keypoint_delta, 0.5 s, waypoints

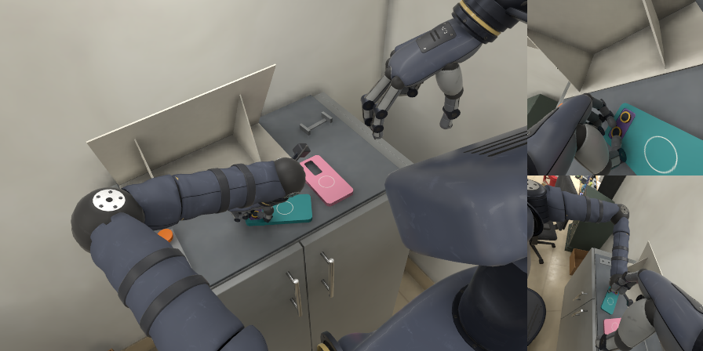R 160 371 429, 1 100 0, -100 1 1, 77, tips 15 1 124, 24 93 125, 6 93 126, -10 40 66, -22 39 59. L -106 722 560, 0 100 1, 86 1 -50, 6, tips 17 -32 106, 19 -60 108, 7 -45 63, -11 -43 57, -22 -41 51. Base. Camera 739, -9 72 69, 99 12 0

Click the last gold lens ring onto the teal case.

R498500501498499502507500502t500500500i500500500m500499500r500500500l500500500 L503488502504499495495500500t500504500i500496500m500500500r500500500l500500500 B500500500
